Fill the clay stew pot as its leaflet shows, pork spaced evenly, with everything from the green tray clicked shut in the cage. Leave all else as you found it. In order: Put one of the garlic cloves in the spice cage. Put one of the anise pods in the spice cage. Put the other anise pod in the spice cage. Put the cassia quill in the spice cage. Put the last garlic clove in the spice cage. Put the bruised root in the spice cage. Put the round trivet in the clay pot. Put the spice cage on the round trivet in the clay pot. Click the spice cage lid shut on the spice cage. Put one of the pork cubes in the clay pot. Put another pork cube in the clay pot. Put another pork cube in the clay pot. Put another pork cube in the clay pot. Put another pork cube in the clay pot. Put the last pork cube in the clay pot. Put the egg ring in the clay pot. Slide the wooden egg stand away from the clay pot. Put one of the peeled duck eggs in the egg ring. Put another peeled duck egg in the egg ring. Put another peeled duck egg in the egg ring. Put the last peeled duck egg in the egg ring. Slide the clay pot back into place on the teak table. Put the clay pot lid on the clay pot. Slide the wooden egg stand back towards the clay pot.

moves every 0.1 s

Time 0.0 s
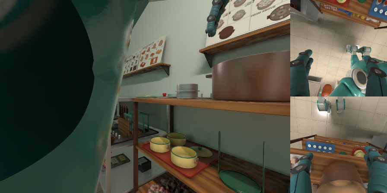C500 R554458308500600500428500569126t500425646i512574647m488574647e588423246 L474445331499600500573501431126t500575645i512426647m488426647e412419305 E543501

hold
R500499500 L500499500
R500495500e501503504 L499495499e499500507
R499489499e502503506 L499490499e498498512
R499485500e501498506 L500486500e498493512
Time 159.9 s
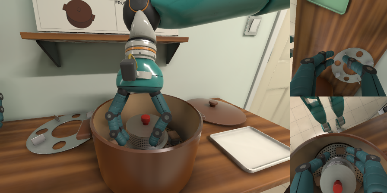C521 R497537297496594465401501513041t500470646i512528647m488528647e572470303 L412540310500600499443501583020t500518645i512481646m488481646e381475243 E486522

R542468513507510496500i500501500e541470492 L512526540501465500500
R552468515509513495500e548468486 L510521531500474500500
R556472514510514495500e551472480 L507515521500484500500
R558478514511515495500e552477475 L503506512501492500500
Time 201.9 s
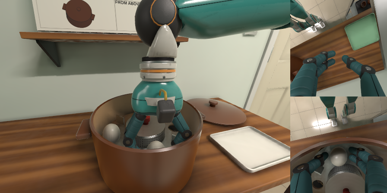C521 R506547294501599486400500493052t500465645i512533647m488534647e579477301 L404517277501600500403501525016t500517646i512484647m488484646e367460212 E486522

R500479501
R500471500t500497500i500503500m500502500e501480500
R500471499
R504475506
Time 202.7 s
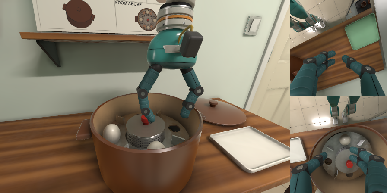C521 R514527306497599488401495485056t500463645i512536647m488536647e588465299 L404518277501600500403501525016t500517646i512484647m488484646e368460212 E486522

R539480545506482509500
R543484543507480509500
R547489539508479509500e539494478
R547493540509479509500e535495478
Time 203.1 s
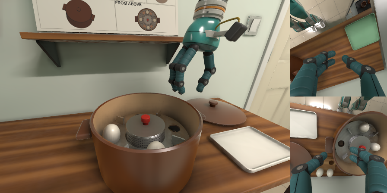C521 R532520324486599496411486457056t500463645i512536647m488536647e605463290 L404518277501600500403501525016t500517646i512484647m488484646e367460212 E486522

R542495544510479509500
R532495551511479508500
R521494557512480507500
R511497559511481506500
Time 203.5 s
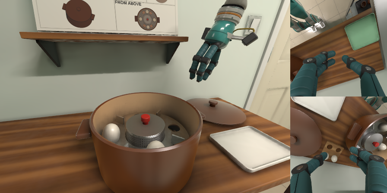C521 R546517346474596505430485430056t500463645i512536647m488536647e610464287 L404517277500600500403501525016t500517646i512484647m488484646e367460212 E486522

R504502559510483505500
R496515553508487503500
R489530546506492502500e462517520
R484542535504496501500e461520517
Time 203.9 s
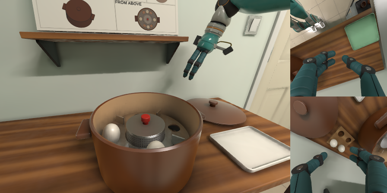C521 R546523369467594509446489416056t500463645i512536647m488536647e597471295 L404517277500600500403500525016t500517646i512484647m488484646e367460212 E486522

R481547524
R482545514
R486536507
R491521504
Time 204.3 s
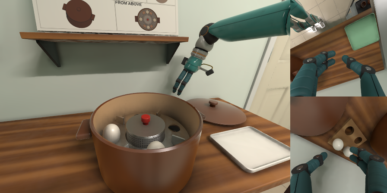C521 R540541376466594510447490416056t500463645i512536647m488536647e583480300 L404518277501600500403501525016t500517646i512484647m488484646e368460212 E486522

hold
R499502500
hold
hold
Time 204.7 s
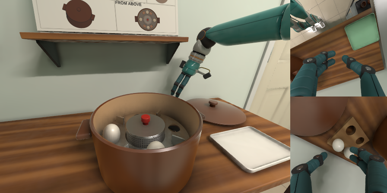C521 R539543377467594511447491416056t500463645i512536647m488536647e582482300 L404518277501600500403501525016t500517646i512484647m488484646e367460212 E486522

R496512500
R494523500
R493528501
R493524503501500500500
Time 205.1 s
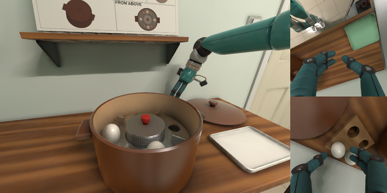C521 R537552377467594511447491415056t500463645i512536647m488536647e578486300 L404518277501600500403501525016t500517646i512484647m488484646e367460212 E486522

R494521502
R497516501
R498508500
R499502500
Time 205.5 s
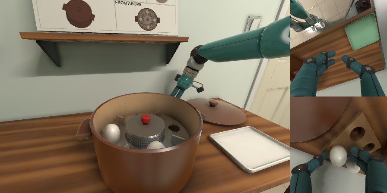C521 R535558377467594511447491415056t500463645i512536647m488536647e574489300 L404518277501600500403501525016t500517646i512484647m488484646e367460212 E486522

hold
Rt500504500i500496500m500495500
Rt500505500i500495500
Rt500505500i500495500m500494500
Rt500505500i500495500m500494500
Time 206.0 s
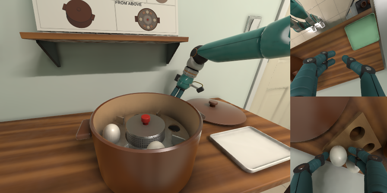C521 R535558377467594511447491415047t500467646i512531647m488531647e574489300 L404518277501600500403501525016t500517646i512484647m488484646e367460212 E486522

Rt500505500i500495500m500494500
Rt500505500i500495500m500494500
Rt500505500i500494500m500494500
Rt500499500i500494500m500494500
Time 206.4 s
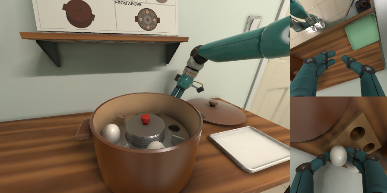C521 R535558378467594511447492415037t500471646i512525647m488524647e574489300 L404518277501600500403501525016t500517646i512484647m488484646e367460212 E486522

Rt500499500i500494500m500498500
Rt500504499i500498499m500497499
Rt500509498i500498499m500496498
Rt500509498
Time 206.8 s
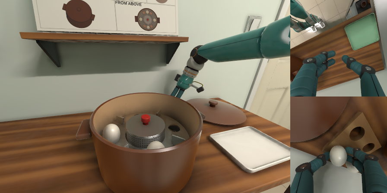C521 R535558378467594511447492415036t500471646i512524647m488523647e574489300 L404518277501600500403501525016t500517646i512484647m488484646e367460212 E486522

Ri500497499m500495499
Ri500496499m500495499
hold
hold
R500490500
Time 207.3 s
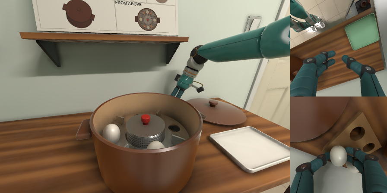C521 R535558378467594511447492415035t500472645i512525647m488524647e574489300 L404518277501600500403501525016t500517646i512484647m488484646e367460212 E486522

R501480499
R505474494e523484499
R509474486500501500500
R513472479499506500500
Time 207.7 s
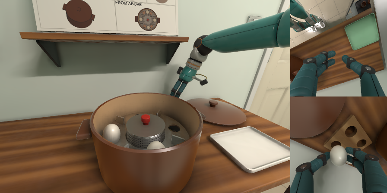C521 R537548375467594512447492416035t500472645i512525647m488524647e584484299 L404518277501600500403501525016t500517646i512484647m488484646e368460212 E486522

R515471473499512500500
R511468468499516500500
R498464465499517500500
R482464465499518500500
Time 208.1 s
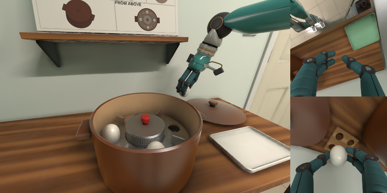C521 R541534362471594518430492429035t500472645i512525647m488524647e603474292 L404518277501600500403501525016t500517646i512484647m488484646e367460212 E486522

R466466467500517500500e503477499
R455471470500515500500e489481507
R449475473500513501500e478487512
R446483474499510501500e470493515
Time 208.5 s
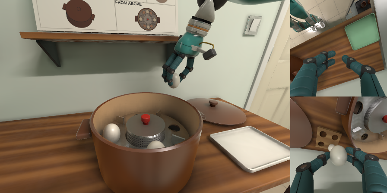C521 R523522349475594525416492447035t500472645i512525647m488524647e600466294 L404517277501600500403501525016t500517646i512484647m488484646e367460212 E486522

R444491475499507501500e464497516
R447503476499504500500e463503515
R454511480e466506512
R466516485
